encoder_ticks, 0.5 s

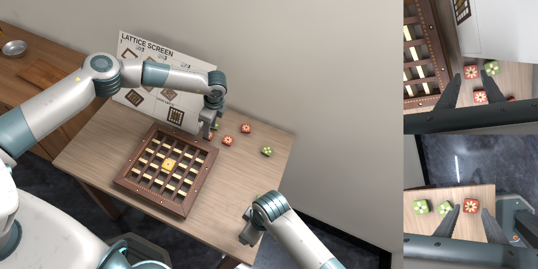R joints 72 84 -87 140 -103 82 -20, 359 -404 58, 0 0 -100, -97 24 0, 53. L joints 89 -7 -102 58 -85 79 -28, 669 -128 58, 0 0 -100, 100 -4 0, 48. Torso joints 701. Base. Camera 98 -303 940, 51 18 -84, 41 -91 5
2871,3000,1053,3636,877,2978,1826,53,3059,1973,882,2709,1086,2945,1733,48,701,0,0,2048

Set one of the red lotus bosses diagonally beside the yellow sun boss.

2871,3000,1053,3636,877,2978,1826,53,3030,1966,869,2690,1071,2923,1724,48,701,0,0,2048
